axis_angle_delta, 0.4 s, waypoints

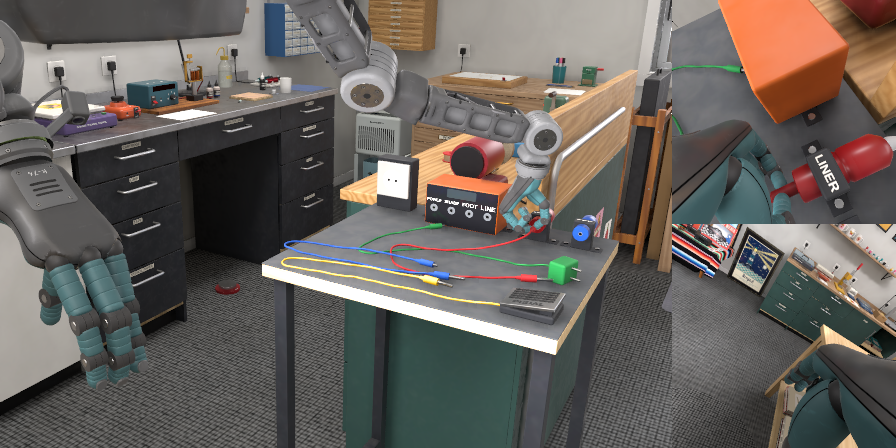R 359 -291 248, 0 0 -100, 100 0 0, 96, tips 15 -12 123, 21 106 124, 4 106 125, -13 107 122. L 257 761 32, 45 26 -86, 84 20 50, 0, tips 16 -36 106, 18 -56 109, 7 -45 62, -10 -43 56. Base. Camera 819 -527 508, -62 72 -33, 75 66 1

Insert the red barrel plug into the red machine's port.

right position: 0.0 0.3 -0.1; rotation: 0.99 -0.03 0.14 0.1
left position: 0.2 0.8 0.2; rotation: 0.44 0.29 -0.85 0.6; thumb: 0.7 -2.7 -2.2; index: 0.8 3.0 -2.7; middle: 0.0 0.0 0.0; ring: 0.0 0.0 0.0
base: 0.0 0.0 0.0
